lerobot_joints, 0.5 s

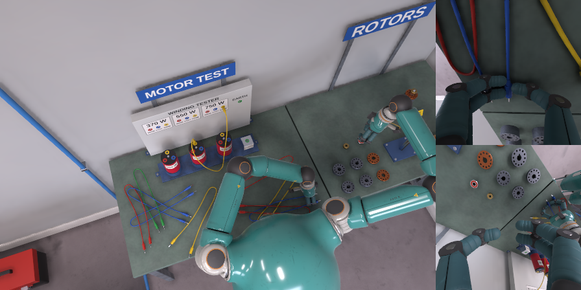R joints 87 129 -55 102 128 -91 -132, 358 -493 272, 9 19 -98, -71 70 7, 22, tips 0 -20 129, 12 19 131, -12 19 131. L joints 133 -3 -99 85 -72 49 97, 247 -260 2, -13 -19 -97, 98 -20 -10, 7, tips 0 13 130, 12 -11 130, -12 -11 131. Torso joints 394. Base. Camera -92 202 1548, 42 -9 -90, -30 -95 -5
{"right_j1.pos": 87.1, "right_j2.pos": 129.1, "right_j3.pos": -55.1, "right_j4.pos": 101.5, "right_j5.pos": 128.4, "right_j6.pos": -90.9, "right_j7.pos": -131.8, "right_grip.pos": 18, "right_thumb_x.pos": 0.0, "right_thumb_y.pos": -20.5, "right_thumb_z.pos": 129.3, "right_index_x.pos": 11.5, "right_index_y.pos": 18.7, "right_index_z.pos": 130.7, "right_middle_x.pos": -11.5, "right_middle_y.pos": 18.8, "right_middle_z.pos": 130.6, "left_j1.pos": 132.5, "left_j2.pos": -2.7, "left_j3.pos": -99.1, "left_j4.pos": 84.7, "left_j5.pos": -71.8, "left_j6.pos": 49.1, "left_j7.pos": 96.7, "left_grip.pos": 5, "left_thumb_x.pos": 0.0, "left_thumb_y.pos": 13.0, "left_thumb_z.pos": 129.8, "left_index_x.pos": 11.5, "left_index_y.pos": -10.8, "left_index_z.pos": 130.3, "left_middle_x.pos": -11.5, "left_middle_y.pos": -10.7, "left_middle_z.pos": 131.0, "t1.pos": 394.3, "forward.pos": 0.0, "left.pos": 0.0, "turn_left.pos": 0.0}

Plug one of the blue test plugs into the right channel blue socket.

{"right_j1.pos": 87.1, "right_j2.pos": 129.1, "right_j3.pos": -55.1, "right_j4.pos": 101.4, "right_j5.pos": 128.3, "right_j6.pos": -90.9, "right_j7.pos": -131.8, "right_grip.pos": 18, "right_thumb_x.pos": 0.0, "right_thumb_y.pos": -20.6, "right_thumb_z.pos": 129.4, "right_index_x.pos": 11.5, "right_index_y.pos": 18.8, "right_index_z.pos": 130.7, "right_middle_x.pos": -11.5, "right_middle_y.pos": 18.7, "right_middle_z.pos": 130.5, "left_j1.pos": 132.4, "left_j2.pos": -2.8, "left_j3.pos": -99.4, "left_j4.pos": 84.6, "left_j5.pos": -72.0, "left_j6.pos": 49.0, "left_j7.pos": 96.8, "left_grip.pos": 0, "left_thumb_x.pos": 0.0, "left_thumb_y.pos": 10.4, "left_thumb_z.pos": 127.7, "left_index_x.pos": 11.5, "left_index_y.pos": -8.1, "left_index_z.pos": 128.7, "left_middle_x.pos": -11.5, "left_middle_y.pos": -8.0, "left_middle_z.pos": 129.2, "t1.pos": 394.1, "forward.pos": -0.1, "left.pos": 0.0, "turn_left.pos": 0.0}
